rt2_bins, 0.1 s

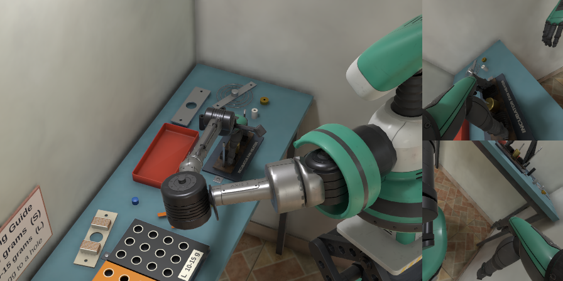R 262 -200 693, 0 0 -100, 71 71 0, 96, tips 15 -12 123, 21 106 124, 4 106 125, -12 107 122, -28 104 102. L 465 139 835, 1 -2 -100, -57 82 -2, 96, tips 15 12 123, 22 -104 125, 4 -104 125, -13 -105 122, -28 -98 105. Base. Camera -554 938 2123, 59 -41 -70, -57 -82 0

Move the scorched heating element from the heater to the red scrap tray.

0 128 128 128 128 128 128 0 128 128 128 128 128 128 128 128 128 128 128 128 128 128 128 128 128 137 128 128 128 27 128 128 128 128 128 128 128 128 128 128 128 128 128 128 128 128 128 128
